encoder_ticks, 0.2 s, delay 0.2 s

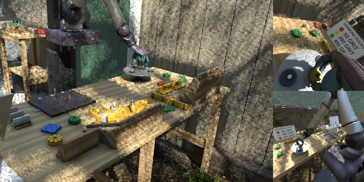R joints 1 45 30 119 22 -17 -47, 458 229 97, 0 1 -100, 79 61 0, 27, tips 14 22 124, 25 65 125, 6 65 125, -10 43 56, -22 42 51. Torso joints 752. Base. Camera 1492 -846 501, -65 67 -36, 70 72 7
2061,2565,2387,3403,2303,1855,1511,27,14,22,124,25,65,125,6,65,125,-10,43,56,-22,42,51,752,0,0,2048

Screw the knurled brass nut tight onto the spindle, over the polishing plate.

1781,2543,2254,3369,2934,1616,1577,13,19,52,115,22,50,120,6,52,120,-10,44,56,-21,42,51,752,0,0,2048
